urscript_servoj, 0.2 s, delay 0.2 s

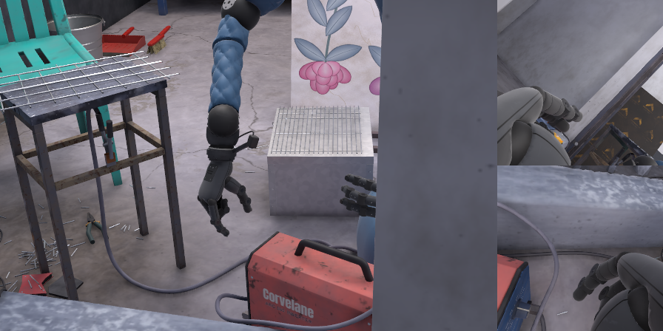R joints 76 35 -95 80 49 -37 57, 585 -161 275, -36 17 -92, 93 18 -33, 40, tips 16 7 123, 27 85 125, 6 43 75, -13 40 67. L joints -2 21 -17 93 -23 48 109, 420 109 439, 16 -99 5, -96 -17 -24, 96, tips 17 13 122, 29 -106 123, 6 -107 125, -18 -107 121. Torso joints 12. Camera 1172 1034 1088, -42 -79 -46, -87 49 -5
servoj([1.3293, 0.6180, -1.6587, 1.3894, 0.8605, -0.6475, 0.9904]) # right
rq_move(148) # right
set_thumb([0.016, 0.007, 0.123]) # right
set_index([0.027, 0.085, 0.125]) # right
set_middle([0.006, 0.043, 0.075]) # right
set_ring([-0.013, 0.040, 0.067]) # right
servoj([-0.0416, 0.3686, -0.2956, 1.6316, -0.3956, 0.8336, 1.8949]) # left
rq_move(0) # left
set_thumb([0.017, 0.013, 0.122]) # left
set_index([0.029, -0.106, 0.123]) # left
set_middle([0.006, -0.107, 0.125]) # left
set_ring([-0.018, -0.107, 0.121]) # left
set_torso([0.012])

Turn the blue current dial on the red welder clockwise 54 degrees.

halt
